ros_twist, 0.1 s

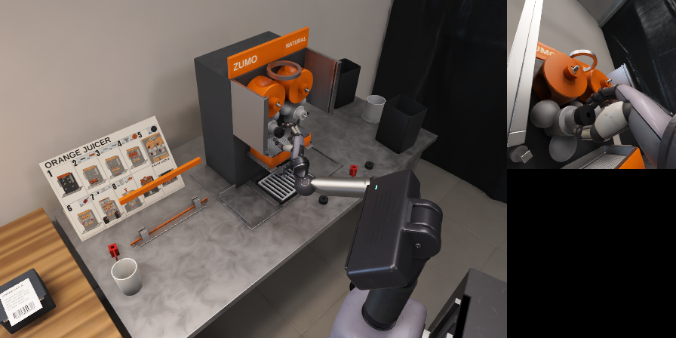R 534 -459 1022, 96 -28 0, -19 -67 72, 43, tips 13 11 104, 20 67 105, 6 67 105, -9 34 55. Base. Camera 74 435 1775, 40 -62 -68, -85 -53 0

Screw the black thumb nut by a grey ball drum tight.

twist: {linear: {x: 0.000, y: 0.006, z: 0.006}, angular: {x: -1.92, y: 0.55, z: 0.04}}
gripper: {position: 0.043}
thumb: {thumb_x: 0.000, thumb_y: 0.000, thumb_z: 0.000}
index: {index_x: 0.000, index_y: 0.000, index_z: 0.000}
middle: {middle_x: 0.000, middle_y: 0.000, middle_z: 0.000}
ring: {ring_x: 0.000, ring_y: 0.000, ring_z: 0.000}
cmd_vel: {linear: {x: 0.000, y: 0.000}, angular: {z: 0.00}}
